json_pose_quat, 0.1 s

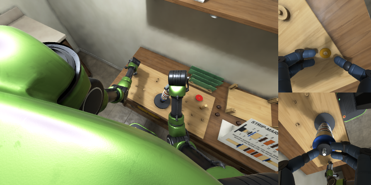R 467 1 305, 5 11 -99, -94 34 -1, 23, tips 0 -20 128, 12 20 131, -12 20 131. L 605 396 30, 0 0 -100, 65 76 0, 39, tips 0 29 129, 12 -27 130, -12 -28 130. Base. Camera 86 31 931, 35 20 -92, 50 -87 0
{"right": {"position": [0.467, 0.001, 0.305], "rotation": [0.049, -0.572, 0.818, 0.030], "gripper": 0.023, "thumb": [0.000, -0.020, 0.128], "index": [0.012, 0.020, 0.131], "middle": [-0.012, 0.020, 0.131]}, "left": {"position": [0.605, 0.396, 0.030], "rotation": [0.001, 0.346, 0.938, -0.001], "gripper": 0.039, "thumb": [0.000, 0.029, 0.129], "index": [0.012, -0.027, 0.130], "middle": [-0.012, -0.028, 0.130]}, "base": [0.000, 0.000, 0.000]}

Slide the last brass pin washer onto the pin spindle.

{"right": {"position": [0.466, 0.001, 0.305], "gripper": 0.008, "thumb": [0.000, -0.015, 0.126], "index": [0.012, 0.016, 0.128], "middle": [-0.012, 0.016, 0.129]}, "left": {"gripper": 0.036, "thumb": [0.000, 0.027, 0.130], "index": [0.012, -0.026, 0.131], "middle": [-0.012, -0.026, 0.131]}}
